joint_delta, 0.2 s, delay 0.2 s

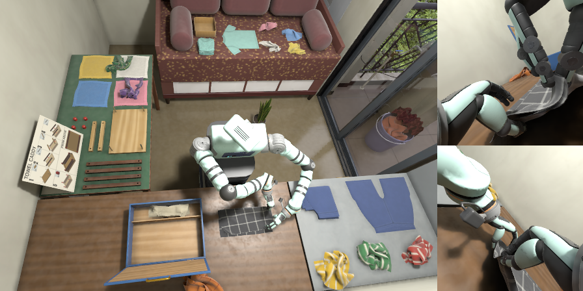R joints 112 2 -92 95 78 -109 151, 428 187 84, 24 3 -97, 96 13 24, 0, tips 12 32 105, 17 41 105, 4 41 105. L joints 28 60 -29 103 124 -32 -26, 513 179 28, 6 -65 -76, -75 48 -46, 44, tips 13 -11 105, 18 -68 105, 3 -68 106. Torso joints 162. Base. Camera 720 -303 1580, -44 13 -89, 10 99 9

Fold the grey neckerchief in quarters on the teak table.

Rt502520492i499489495m500495497 L511494501484507488500488t500494500i500506500m500507500 B500500500
